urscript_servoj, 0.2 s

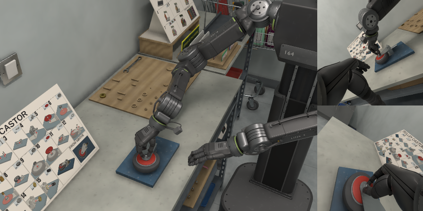R joints 39 41 -40 74 22 -66 56, 619 -381 70, 0 -1 -100, 84 -54 0, 1, tips 15 30 105, 13 50 105, 5 38 59, -8 34 52, -18 34 47. L joints 75 1 -103 56 104 -18 -23, 589 -168 116, 12 -27 -96, -41 87 -29, 81, tips 13 10 103, 18 -89 104, 3 -90 105, -11 -90 102, -24 -88 86. Torso joints 834. Base. Camera 1316 101 938, -68 -41 -61, -52 85 0
servoj([0.6823, 0.7143, -0.6964, 1.2905, 0.3911, -1.1552, 0.9708]) # right
rq_move(251) # right
set_thumb([0.015, 0.030, 0.105]) # right
set_index([0.013, 0.050, 0.105]) # right
set_middle([0.005, 0.038, 0.059]) # right
set_ring([-0.008, 0.034, 0.052]) # right
set_little([-0.018, 0.034, 0.047]) # right
servoj([1.3066, 0.0125, -1.7997, 0.9729, 1.8138, -0.3091, -0.3988]) # left
rq_move(0) # left
set_thumb([0.013, 0.010, 0.103]) # left
set_index([0.018, -0.089, 0.104]) # left
set_middle([0.003, -0.090, 0.105]) # left
set_ring([-0.011, -0.090, 0.102]) # left
set_little([-0.024, -0.088, 0.086]) # left
set_torso([0.834])
set_base([0.000, 0.000, 0.0000])

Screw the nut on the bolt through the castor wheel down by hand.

servoj([0.6829, 0.7136, -0.6965, 1.2895, 0.3907, -1.1551, 0.9711]) # right
rq_move(246) # right
set_thumb([0.013, 0.028, 0.104]) # right
set_index([0.013, 0.053, 0.104]) # right
set_ring([-0.008, 0.035, 0.052]) # right
servoj([1.3062, 0.0125, -1.7987, 0.9723, 1.8144, -0.3098, -0.4004]) # left
